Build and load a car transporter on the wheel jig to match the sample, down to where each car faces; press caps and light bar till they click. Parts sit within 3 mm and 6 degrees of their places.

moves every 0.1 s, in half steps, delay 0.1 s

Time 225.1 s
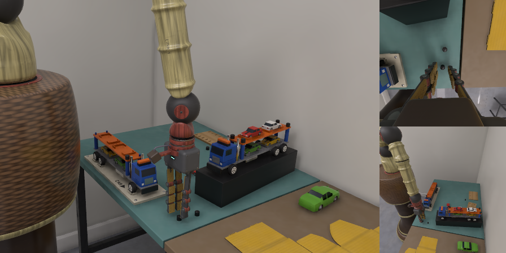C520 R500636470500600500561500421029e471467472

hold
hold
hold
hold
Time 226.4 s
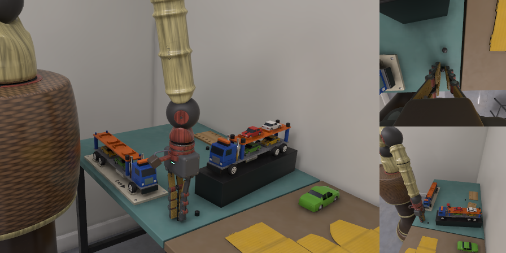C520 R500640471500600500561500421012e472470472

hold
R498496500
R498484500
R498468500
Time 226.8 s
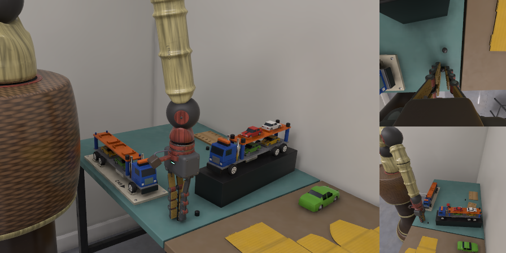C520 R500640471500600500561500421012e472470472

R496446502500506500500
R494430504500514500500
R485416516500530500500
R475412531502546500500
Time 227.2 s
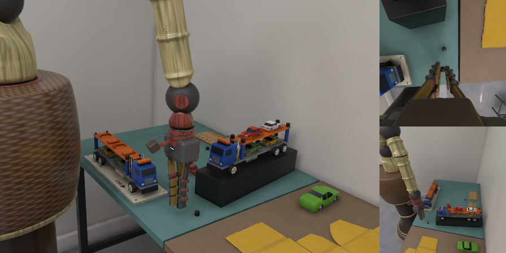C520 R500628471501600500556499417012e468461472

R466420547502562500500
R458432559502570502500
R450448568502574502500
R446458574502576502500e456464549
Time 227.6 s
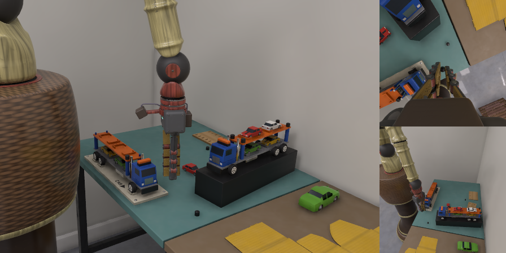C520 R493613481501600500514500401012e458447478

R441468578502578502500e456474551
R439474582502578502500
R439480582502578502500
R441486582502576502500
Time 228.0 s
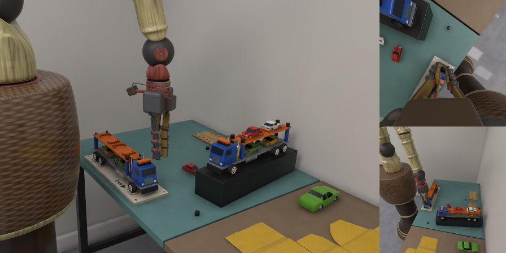C520 R483608496501600499467499406012e448439489

R441494582504568502500
R441504578504556500500
R450518562502538500500
R464528547502522502500
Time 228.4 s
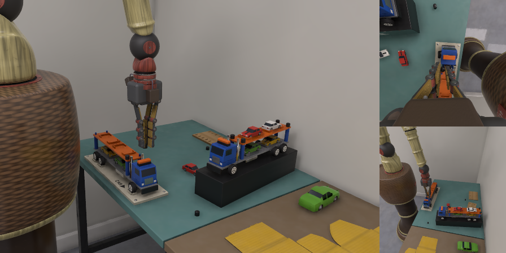C520 R470607514501600499425500434012e442438500

R479530527502512502500
R490526512
R496516502
hold
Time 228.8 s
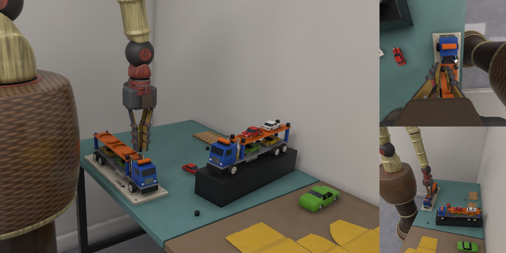C520 R467612519500600499420499440012e443442506

hold
hold
hold
hold
hold
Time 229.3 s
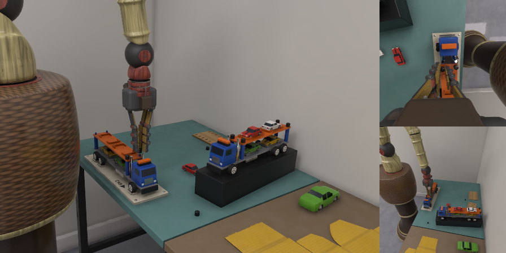C520 R467613519500600499420500440012e443443507

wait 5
R498500498
R498504498
R498506498
R500508500
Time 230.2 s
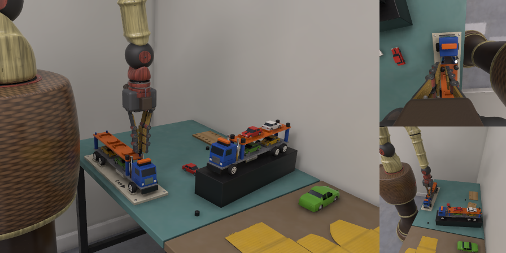C520 R467614519500600499420500440012e444443507

R498508500
R498508498
R498506498
R496506498
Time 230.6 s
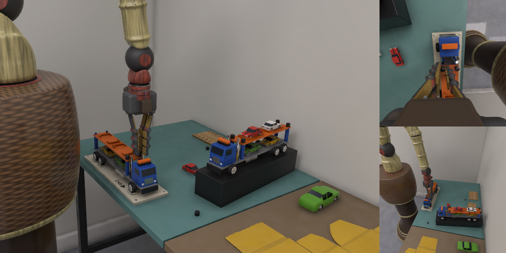C520 R467616519500600499420500440012e445445507

R496508500
R496508498
R500498498
hold
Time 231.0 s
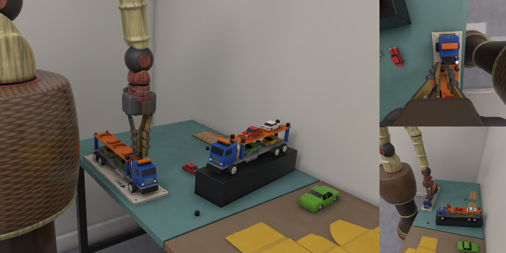C520 R466617519500600499420500440011e445446508

R500496500
hold
hold
hold
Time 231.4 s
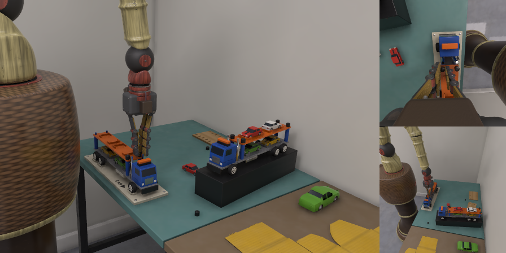C520 R467617519500600499420499440011e445446508

R498496498500500500518
hold
hold
hold
hold
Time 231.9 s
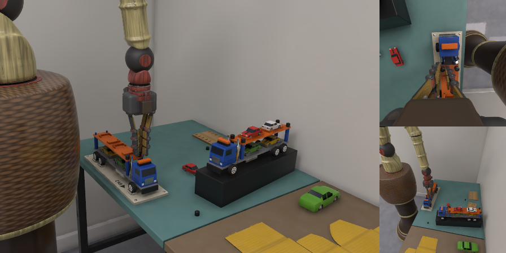C520 R467616519500600499420499440013e445446508

hold
hold
hold
R500492498
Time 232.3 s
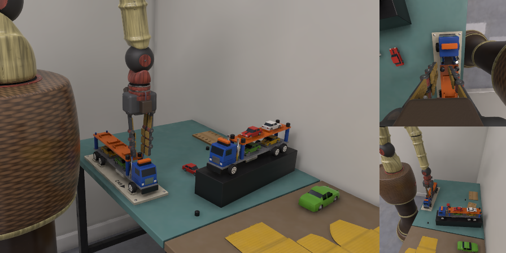C520 R467616519500600499420499440030e445446508

R500478498
R502462496
R508446488
R523446475
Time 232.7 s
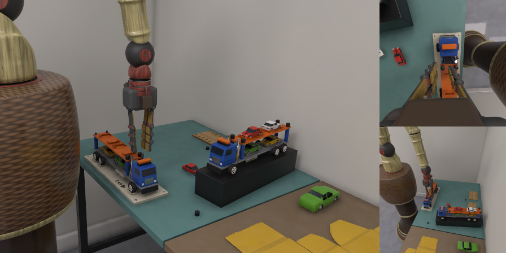C520 R467613519500600499420500440030e443442506

R539460459500498500500
R558486446500496500500
R572510434500494500500
R580528427500494500500
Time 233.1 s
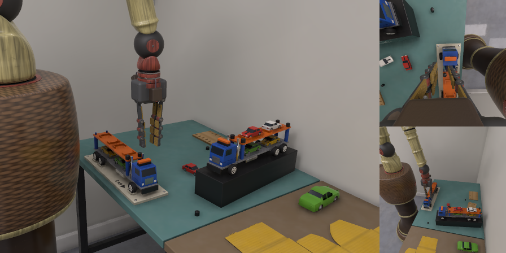C520 R476605510500600500421500438030e443437499

R583540421498492500500
R583550419498492498500
R581556419498492498500
R576556422498492498500
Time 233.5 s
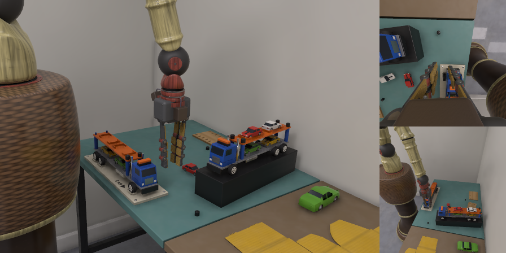C520 R494615494500600501425500434030e456446489

R570554430498494498500
R560548442498496496500
R547544453
R533538467498498498500
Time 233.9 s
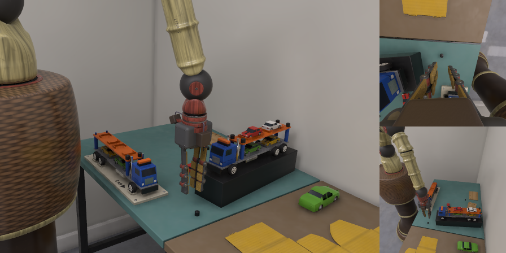C520 R507625482499600501427500432030e468458480

R519530479
R508520490
R502508496
R498500500500500498500
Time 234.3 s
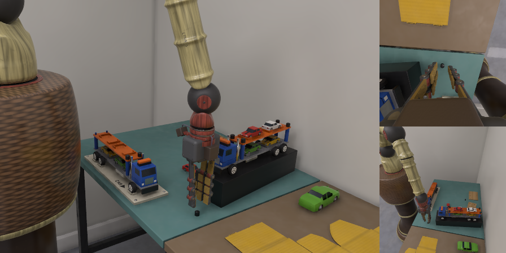C520 R512632477500600500428500431030e472465476

R498496500
hold
hold
hold
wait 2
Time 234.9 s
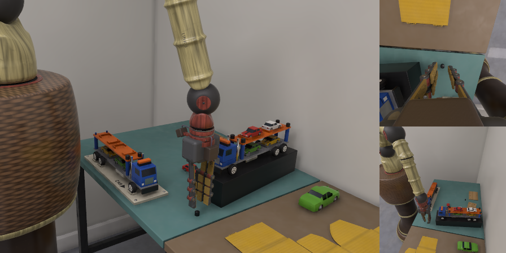C520 R512632477500600500428500431030e473466476

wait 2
R498512500
R496528502
R496538502
R498532500
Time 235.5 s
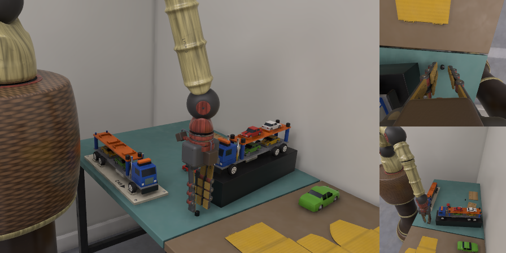C520 R512636477500600500428500431030e474468476

R498518500
R496504500
hold
hold
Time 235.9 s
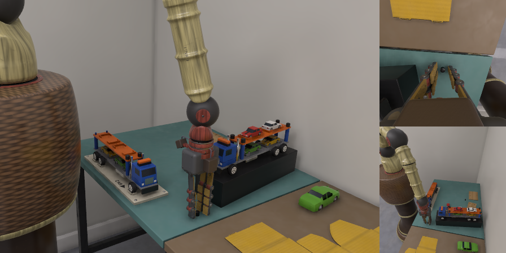C520 R512640477500600500428500431030e476473476

hold
hold
R498498500500500500477
hold
hold
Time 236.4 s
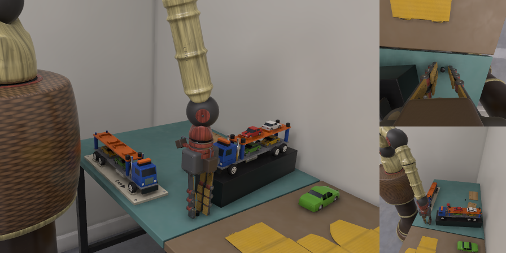C520 R512640477500600500428500431030e476473476

hold
hold
hold
hold
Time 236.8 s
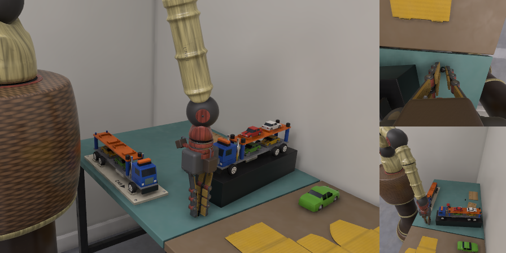C520 R512640477500600500428500431013e476473476

hold
hold
hold
R498488500
R496474500
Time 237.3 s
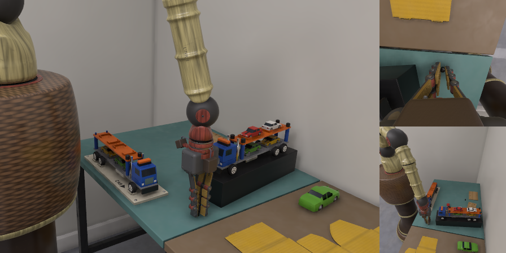C520 R512640477500600500428500431012e476473476

R494456506
R487440516
R481432529
R471436545500498500500
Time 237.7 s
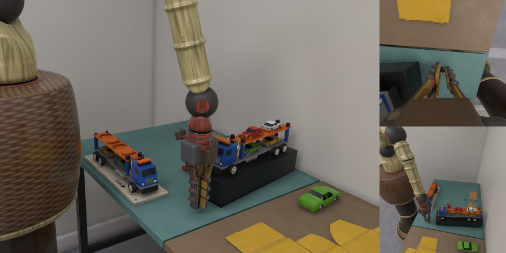C520 R512635478501600500428501431012e472466477

R458444565
R447452584500498502500
R439462598500498502500
R435474606500496502500
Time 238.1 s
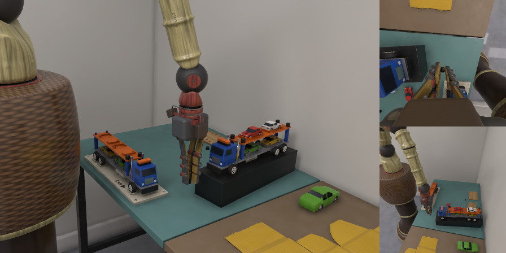C520 R505622488501600500428501430012e465454486

R428480610
R425484608502496502500
R421484606
R417484601504496500500
